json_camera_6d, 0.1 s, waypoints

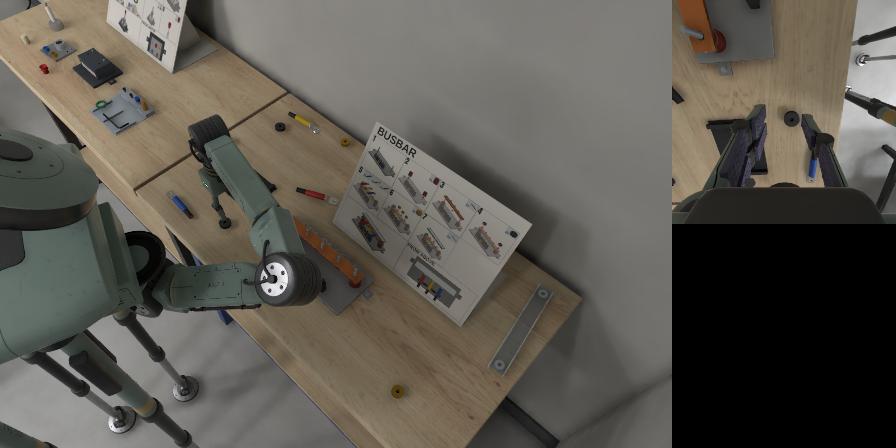R -258 -41 1237, 1 58 81, -76 54 -37, 45. Base. Camera 1086, 0 -58 -82
{"arm": {"position": [-0.258, -0.041, 1.237], "rotation": [0.654, 0.611, -0.445, -0.756, 0.538, -0.373], "gripper": 0.045}, "base": [0.000, 0.000, 0.000]}

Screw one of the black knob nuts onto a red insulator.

{"arm": {"position": [-0.290, -0.022, 1.285], "rotation": [0.651, 0.620, -0.438, -0.759, 0.535, -0.371], "gripper": 0.045}, "base": [0.000, 0.000, 0.000]}
